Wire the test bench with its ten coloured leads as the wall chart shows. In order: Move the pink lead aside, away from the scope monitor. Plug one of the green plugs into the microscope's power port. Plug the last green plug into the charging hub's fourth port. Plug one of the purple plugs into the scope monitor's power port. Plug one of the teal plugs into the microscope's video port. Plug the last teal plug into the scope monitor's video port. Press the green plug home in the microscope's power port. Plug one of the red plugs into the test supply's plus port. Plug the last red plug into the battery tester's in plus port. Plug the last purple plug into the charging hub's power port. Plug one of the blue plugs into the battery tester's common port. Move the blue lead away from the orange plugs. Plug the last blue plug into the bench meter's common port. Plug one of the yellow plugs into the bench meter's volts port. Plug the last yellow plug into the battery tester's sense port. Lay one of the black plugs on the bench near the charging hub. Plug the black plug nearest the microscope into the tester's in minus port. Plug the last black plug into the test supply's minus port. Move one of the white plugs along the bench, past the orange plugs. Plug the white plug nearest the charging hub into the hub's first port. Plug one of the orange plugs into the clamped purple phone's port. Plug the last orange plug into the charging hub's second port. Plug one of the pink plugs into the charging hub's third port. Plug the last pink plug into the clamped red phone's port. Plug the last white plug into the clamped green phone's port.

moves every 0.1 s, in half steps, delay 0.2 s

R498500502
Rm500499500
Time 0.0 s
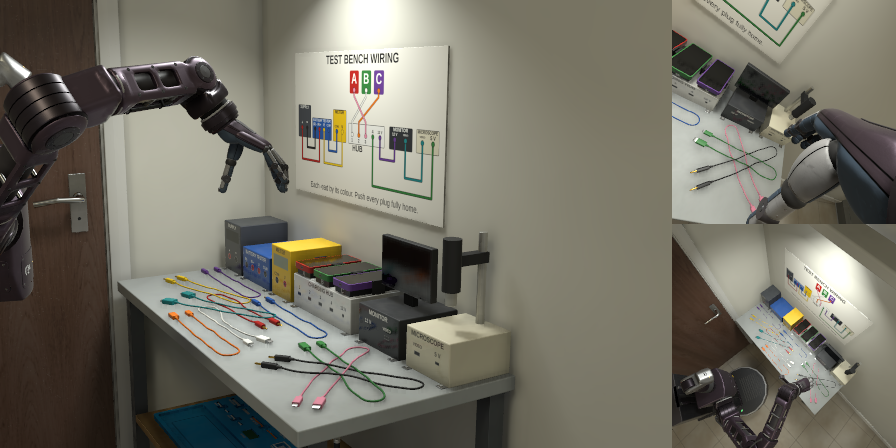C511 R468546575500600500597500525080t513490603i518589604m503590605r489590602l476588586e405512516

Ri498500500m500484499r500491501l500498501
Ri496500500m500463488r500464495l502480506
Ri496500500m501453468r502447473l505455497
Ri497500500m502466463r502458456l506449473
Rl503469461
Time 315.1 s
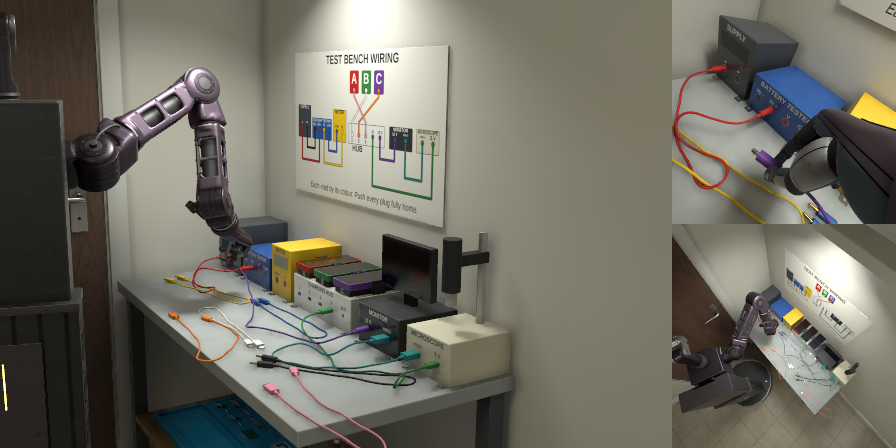C511 R438607697477595520564499577001t516530605i514548605m505538552r492535548l482535543e422508691

Rt500515495i503485494
Rt500509497i502490496
Rt499507498i501491497
Rm500500501
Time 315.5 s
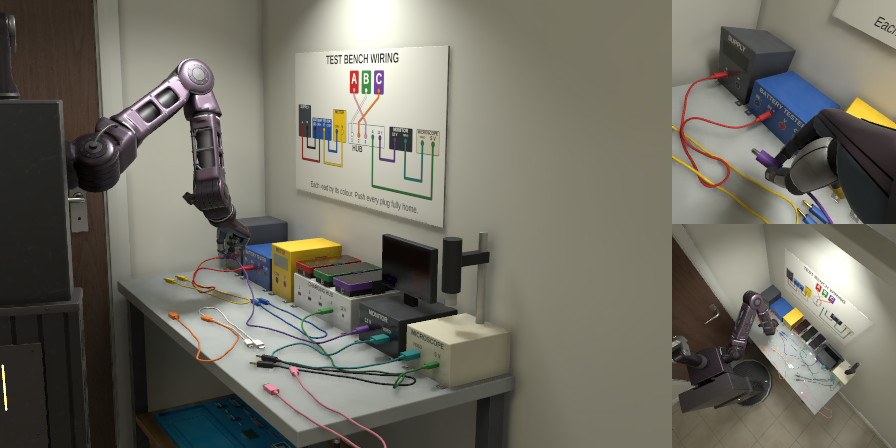C511 R437604696476595520564500577000t516530605i514548606m505538552r491536547l482535543e419504690

Rt499509497
hold
B500501500
B497510500
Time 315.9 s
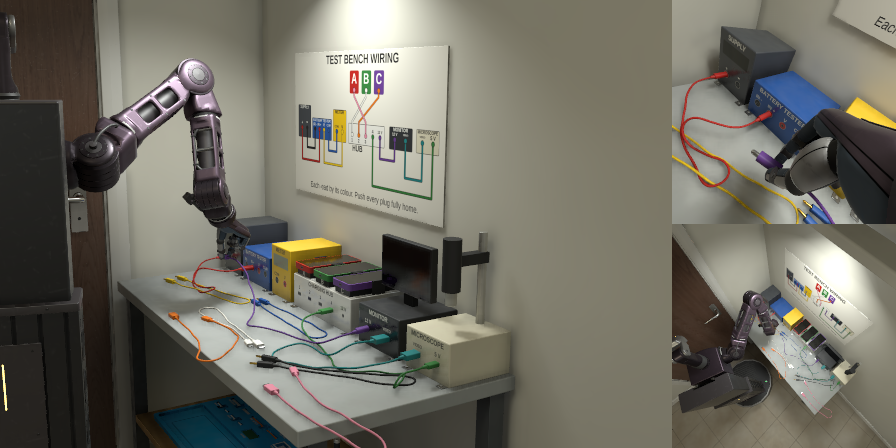C511 R437604696476595520564500577001t515529605i513548606m505538553r491536547l482535543e419504690

B493525500
B489539500
B487547500
B486549500
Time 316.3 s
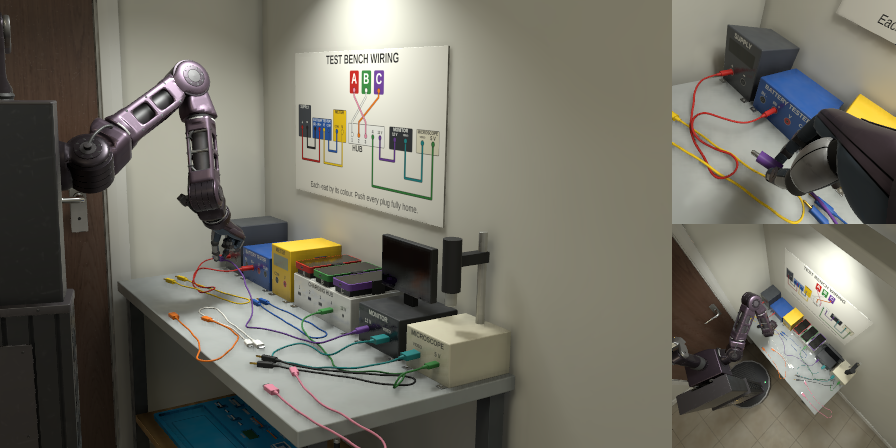C511 R432604693476595520564500577001t514530605i513549606m505538553r491536547l482535543e415503688

B488543500
B491531500
B496516499
hold
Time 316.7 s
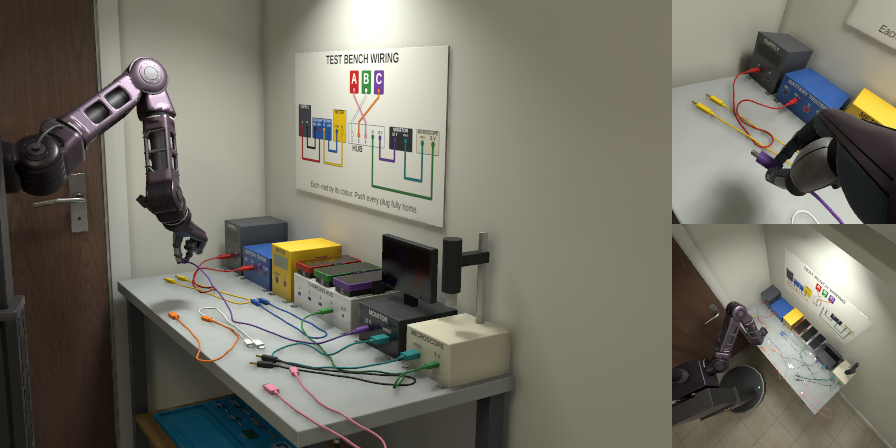C511 R415603682477595520564499577001t514530605i513549606m505538553r491536547l482535543e398504677

hold
hold
hold
hold
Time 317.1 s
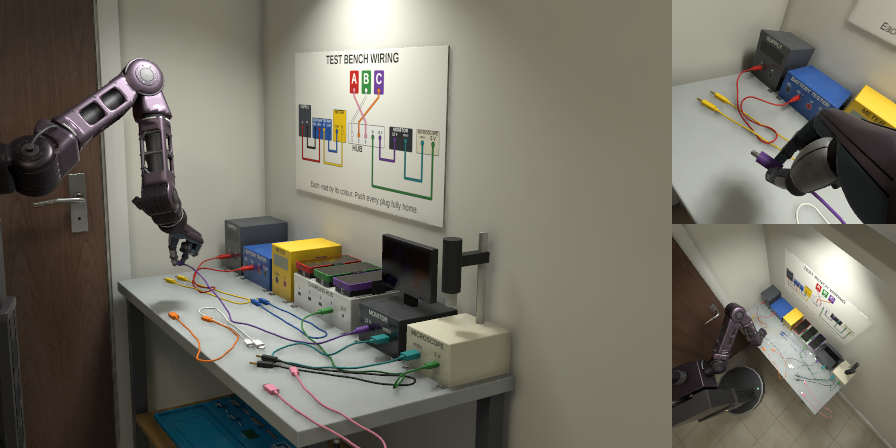C511 R413604681476595520564500577001t514530605i513549606m505538553r491536547l482535543e394504675

Rt500508498
hold
hold
hold
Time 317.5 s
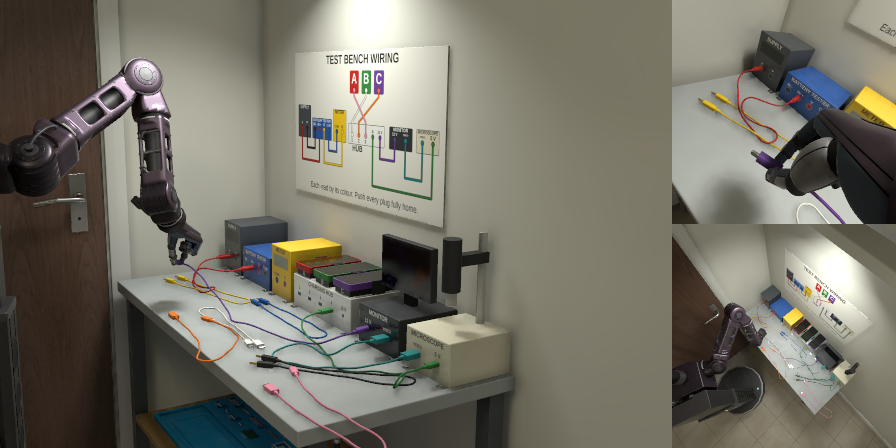C511 R412604680477595520564499577001t514529605i513549606m505538553r491536547l482535543e394504675

hold
R517498481500516500500
R539498465500530500500
R549498455500538500500
R549500455500538500500
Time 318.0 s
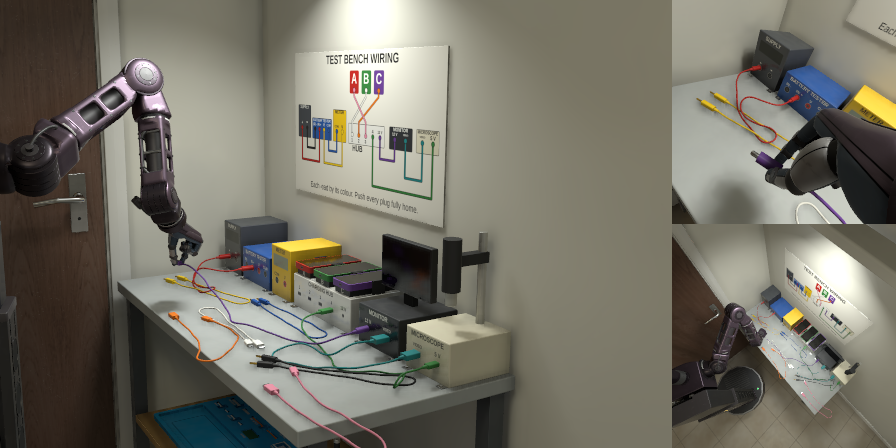C511 R413604679477595521567500575001t514529605i513548606m505538553r491536547l482535543e395504675

R547500456500540500500
R547498456500540500500e522504484
R547498456500540498500t500509497i502490496e519502483
R547498456500538498500t499508497
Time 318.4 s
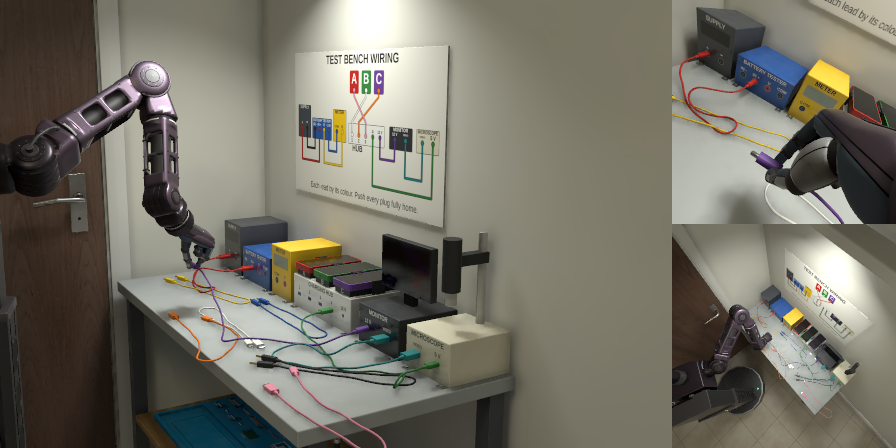C511 R423604672482595526582500557001t514529605i513548606m505538553r491536547l482535543e399505672

R547498456500538500500
R548498457500540500500t500509497i501492497
R548498457500540500500
R548498457500540500500t501511497i501492497
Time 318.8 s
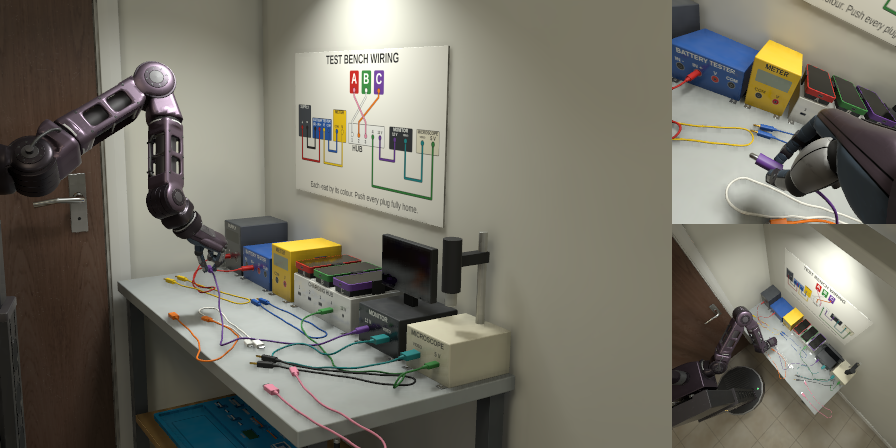C511 R435604662491595530596500529001t513528605i514547605m505538553r491536547l482535543e403506669

R548498457500538498500t502512496i502489496e514502487
R548498457498538498500t501509497i501492497
R548498457498538500500t502511497i502490497
R546498458500538500500t501510497i501491497
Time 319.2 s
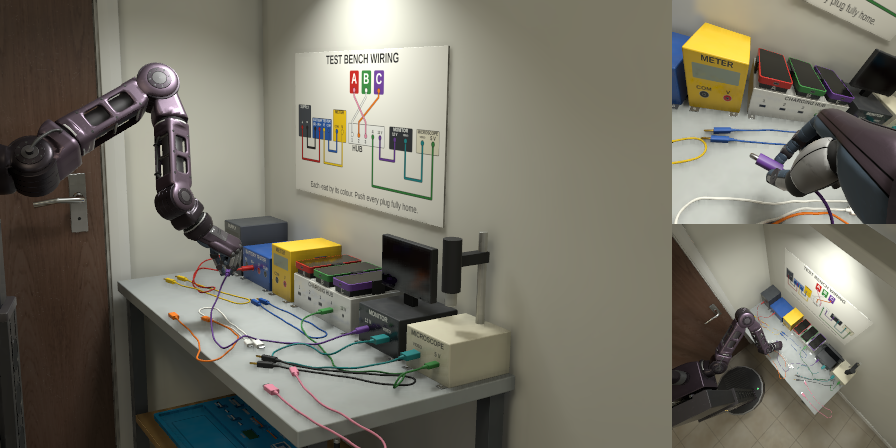C511 R445603653500595532600500501001t513529605i513548605m505538553r491536547l482535543e406506667

R546498458500540498500t501512497i502489496
R546498458500540498500t501513496i502487495
R548498457500540500500t502515495i503485494m500500499
R548498457500538500500t502517494i503484493
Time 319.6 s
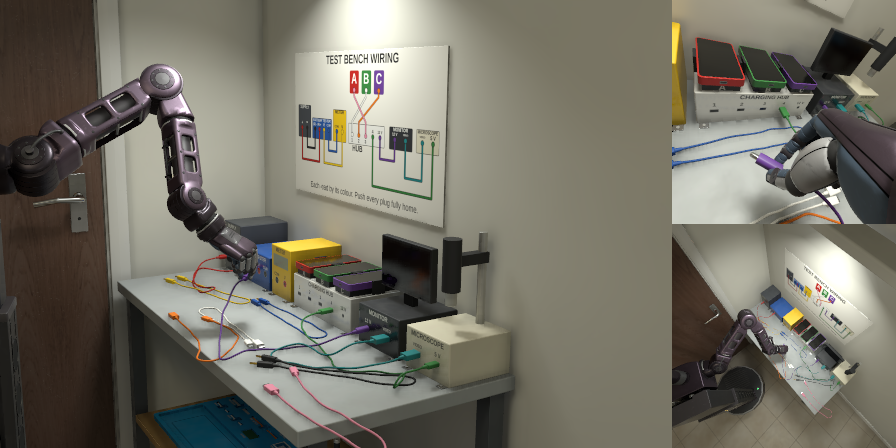C511 R456603644508595531596500473001t514529605i513548605m505538553r491536547l482535543e408507665

R548498457498538500500t502518493i503482492
R548498459498538498500
R546498460500540498500
R548496457500540498500
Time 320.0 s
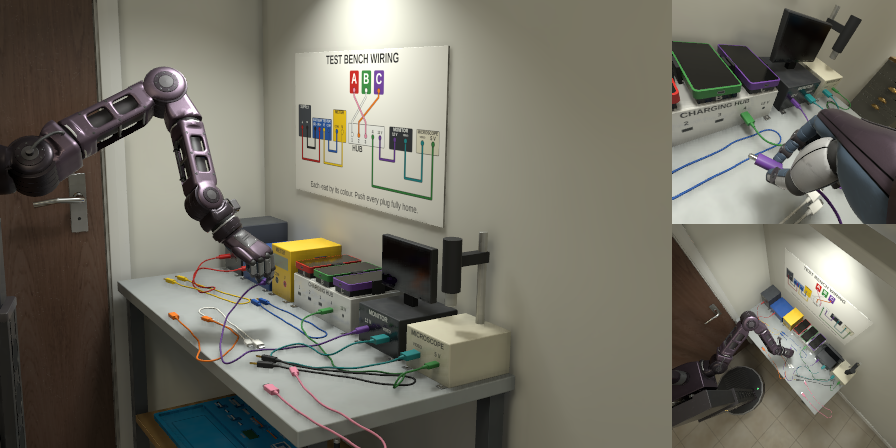C511 R467603635516595527585501448001t514529605i515548605m505538552r491536547l482535543e411509662

R548498459500540500500
R548502461500538500500t502516494i503484493
R552524469500534500500t502518493i503483492
R555550479500530500500t502516495i503485494
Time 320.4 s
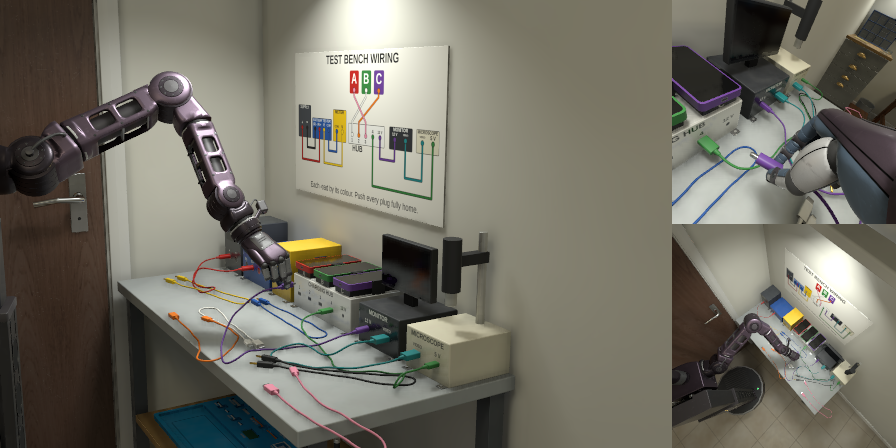C511 R477603627523595522567500426000t514530605i513547605m505538552r491536547l482535543e415511659

R546572496498518498500t502514495i501486494
R532576509t502515494i499484493
R514550510500500498500t503517493i501483492
R503516504t502519493
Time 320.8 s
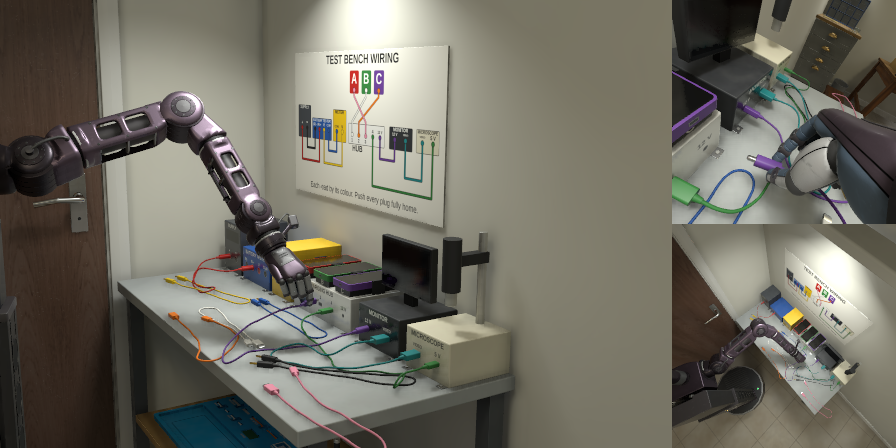C511 R488613623526595516551501414001t513529605i515548605m505538552r491536547l482535543e421524657

Rt502516495i503485494
Rt502510497i499490496
Rt502508498i497492497
Rm500500501
